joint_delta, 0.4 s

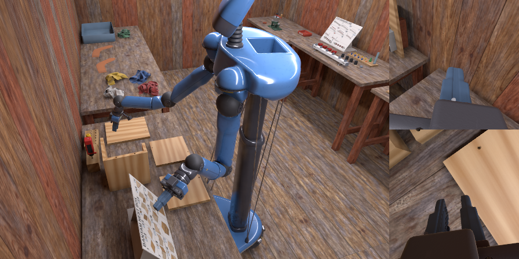R joints 13 39 50 0 -74 -1, 699 -355 144, 26 -5 -96, -20 -98 0, 20. L joints 49 -4 142 3 -64 -2, 397 559 442, 67 69 -27, 72 -70 0, 0. Torso joints 752. Base. Camera 343 1250 1300, -9 -80 -60, -99 10 2

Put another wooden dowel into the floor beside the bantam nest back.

R503501496501503497500 L494497507493498503500 B500466524
